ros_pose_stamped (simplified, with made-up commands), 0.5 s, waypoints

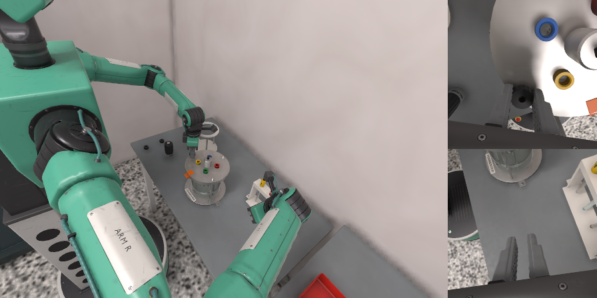R 489 -436 274, 4 50 -86, 100 -8 0, 13. L 470 -26 194, 0 1 -100, -50 -87 0, 25. Base. Camera 132 -666 895, 47 57 -67, 83 -54 12
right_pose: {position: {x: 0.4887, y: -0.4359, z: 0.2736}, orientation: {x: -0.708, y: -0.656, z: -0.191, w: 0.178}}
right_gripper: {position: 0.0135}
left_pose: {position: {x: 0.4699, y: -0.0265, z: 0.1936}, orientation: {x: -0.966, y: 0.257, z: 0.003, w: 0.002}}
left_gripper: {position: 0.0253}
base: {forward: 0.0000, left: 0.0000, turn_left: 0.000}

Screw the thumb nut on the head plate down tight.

right_pose: {position: {x: 0.4887, y: -0.4360, z: 0.2738}, orientation: {x: -0.708, y: -0.656, z: -0.191, w: 0.178}}
left_pose: {position: {x: 0.4694, y: -0.0244, z: 0.1917}, orientation: {x: -0.677, y: 0.736, z: 0.008, w: 0.005}}
left_gripper: {position: 0.0155}
base: {forward: -0.0001, left: 0.0001, turn_left: 0.000}
